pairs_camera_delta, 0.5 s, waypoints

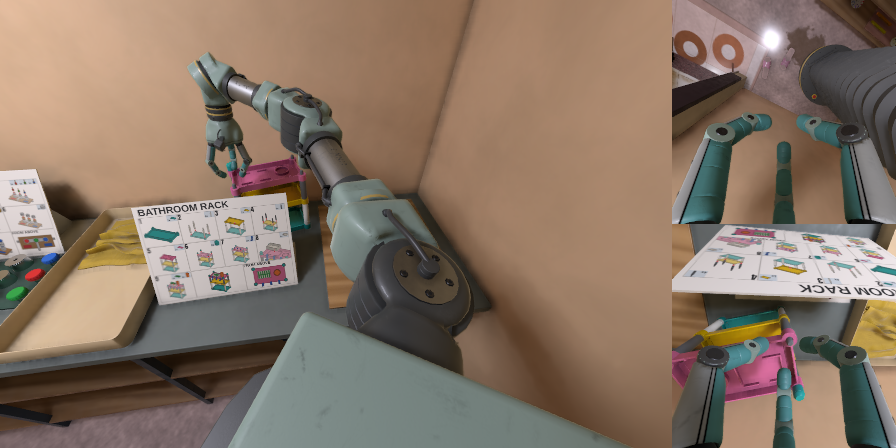R -303 -158 695, -8 75 66, -95 -25 17, 41, tips 0 -28 147, 25 14 146, -24 14 147. L -380 419 14, 0 73 68, 39 -62 68, 34, tips 0 25 146, 21 -12 147, -21 -13 147. Base. Head -67 43. Camera 679, 1 -73 -68

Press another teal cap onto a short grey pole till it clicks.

R: position x=+2 y=+1 z=-6 rotation rx=+0.3 ry=-0.2 rz=+0.1 grip=-1 thumb thumb_x=+0 thumb_y=+1 thumb_z=-1 index index_x=+0 index_y=+0 index_z=+0 middle middle_x=+0 middle_y=+0 middle_z=+0 | L: position x=+2 y=+4 z=-4 rotation rx=+0.2 ry=-0.1 rz=+0.1 thumb thumb_x=+0 thumb_y=+0 thumb_z=+0 index index_x=+0 index_y=+0 index_z=+0 middle middle_x=+0 middle_y=+0 middle_z=+0 | base forward=-1 left=+1 turn_left=+0.0
